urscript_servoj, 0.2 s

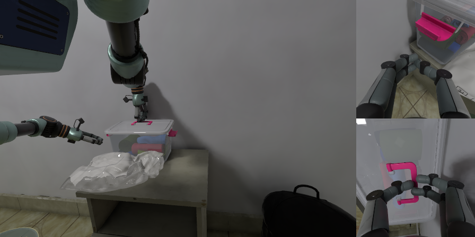R joints 55 -12 37 -9 -89 20, 677 -119 173, 8 -2 -100, 98 -18 8, 0, tips 0 -12 131, 12 9 132, -12 -2 126. L joints 24 3 56 61 -57 10, 649 107 86, 49 -69 -53, -82 -57 0, 0, tips 0 5 145, 12 -3 146, -12 -5 146. Torso joints 546. Base. Camera -198 -315 388, 97 1 -23, 0 -100 -6
servoj([0.9618, -0.2118, 0.6544, -0.1567, -1.5481, 0.3502]) # right
rq_move(255) # right
set_thumb([0.000, -0.012, 0.131]) # right
set_index([0.012, 0.009, 0.132]) # right
set_middle([-0.012, -0.002, 0.126]) # right
servoj([0.4195, 0.0602, 0.9807, 1.0682, -0.9936, 0.1680]) # left
rq_move(255) # left
set_thumb([0.000, 0.005, 0.145]) # left
set_index([0.012, -0.003, 0.146]) # left
set_middle([-0.012, -0.005, 0.146]) # left
set_torso([0.546])
set_base([0.000, 0.000, 0.0000])

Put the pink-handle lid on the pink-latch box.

servoj([0.9587, -0.2093, 0.6598, -0.1491, -1.5474, 0.3567]) # right
set_thumb([0.000, -0.001, 0.126]) # right
set_index([0.012, -0.010, 0.116]) # right
set_middle([-0.012, -0.002, 0.125]) # right
set_thumb([0.000, 0.003, 0.145]) # left
set_index([0.012, -0.002, 0.146]) # left
set_middle([-0.012, -0.004, 0.145]) # left
set_base([0.000, 0.000, 0.0004])
